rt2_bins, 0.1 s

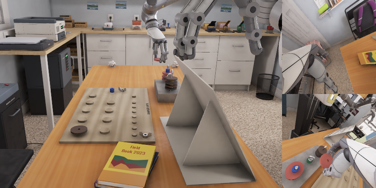R 417 -552 186, 1 0 -100, -9 100 0, 50, tips 13 18 134, 25 84 135, 7 83 135, -11 47 60. L 638 284 389, 0 0 -100, -100 0 0, 104, tips 9 10 133, 25 -112 135, 6 -113 135, -11 -113 131. Base. Camera 864 626 453, -27 -90 -34, -96 28 2

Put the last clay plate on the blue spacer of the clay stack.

0 116 121 127 128 129 136 170 128 128 128 128 128 128 128 128 128 128 128 128 128 128 128 128 128 128 0 128 128 128 128 128 128 128 128 128 128 128 128 128 128 128
